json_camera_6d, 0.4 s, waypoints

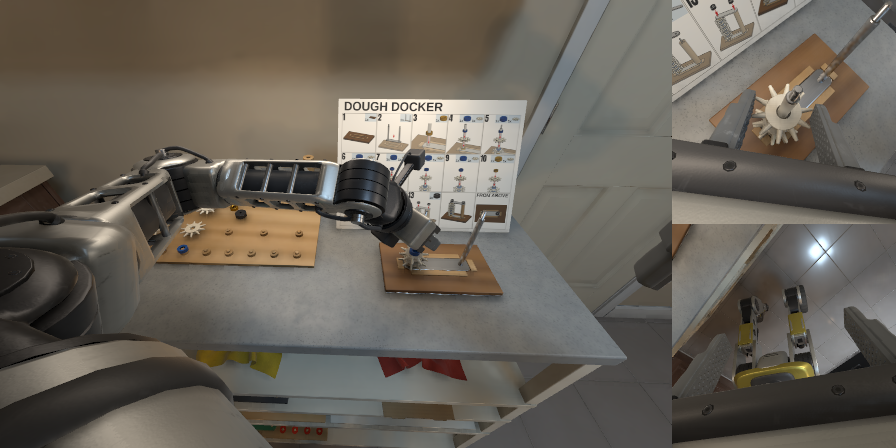R 259 50 138, 0 77 64, 82 37 -44, 110. L 154 18 467, 59 29 76, 55 54 -64, 55. Base. Head 35 40. Camera 415, 0 -77 -64
{"right": {"position": [0.259, 0.050, 0.138], "rotation": [0.575, -0.525, 0.628, 0.818, 0.369, -0.441], "gripper": 0.110}, "left": {"position": [0.154, 0.018, 0.467], "rotation": [0.590, -0.793, -0.154, 0.555, 0.536, -0.636], "gripper": 0.055}, "base": [0.000, 0.000, 0.000], "head": [0.612, 0.697]}

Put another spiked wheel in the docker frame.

{"right": {"position": [0.259, 0.050, 0.138], "rotation": [0.575, -0.525, 0.628, 0.818, 0.369, -0.441], "gripper": 0.110}, "left": {"position": [0.154, 0.043, 0.488], "rotation": [0.589, -0.793, -0.154, 0.556, 0.536, -0.636], "gripper": 0.049}, "base": [0.000, 0.000, 0.000], "head": [0.612, 0.697]}
